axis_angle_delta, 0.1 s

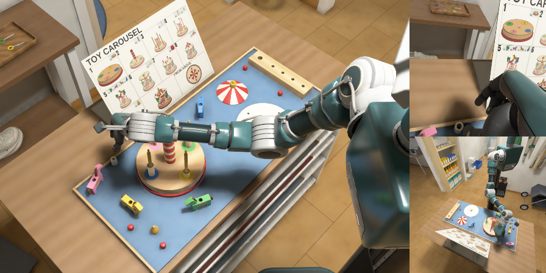R 640 -350 130, 36 10 -93, 25 -97 0, 20, tips 15 22 124, 15 72 125, 6 43 74, -10 40 66, -21 39 60. Base. Camera 392 365 1193, -1 -56 -83, -100 2 1

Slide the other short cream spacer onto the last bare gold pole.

position: 1.0 0.2 -2.8; rotation: -0.05 0.01 -1.00 9.5; gripper: 2.0; thumb: 0.0 -0.1 0.0; index: 0.0 0.0 0.0; middle: 0.0 0.0 0.0; ring: 0.0 0.0 0.0; little: 0.0 0.0 0.0
base: 0.0 0.0 0.0
